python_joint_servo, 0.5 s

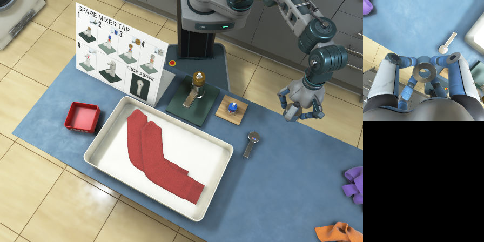R joints -56 41 45 49 2 80 145, 664 265 205, 10 2 -99, -67 -73 -9, 47, tips 0 -33 156, 36 0 157, 0 33 157, -31 0 157. Torso joints 578. Base. Camera 1047 -143 1057, -39 1 -92, 4 100 0
arm.servo_j([-0.970, 0.716, 0.783, 0.860, 0.038, 1.392, 2.531])
arm.gripper.move(0.047)
arm.move_thumb(0.000, -0.033, 0.156)
arm.move_index(0.036, 0.000, 0.157)
arm.move_middle(0.000, 0.033, 0.157)
arm.move_ring(-0.031, 0.000, 0.157)
torso.move(0.578)
base.move(0.000, 0.000, 0.000)

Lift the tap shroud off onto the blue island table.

arm.servo_j([-0.842, 0.522, 1.084, 0.678, 0.002, 1.378, 2.706])
arm.gripper.move(0.033)
arm.move_thumb(0.000, -0.006, 0.143)
arm.move_index(-0.006, 0.002, 0.134)
arm.move_middle(0.000, -0.007, 0.134)
arm.move_ring(0.008, 0.002, 0.134)
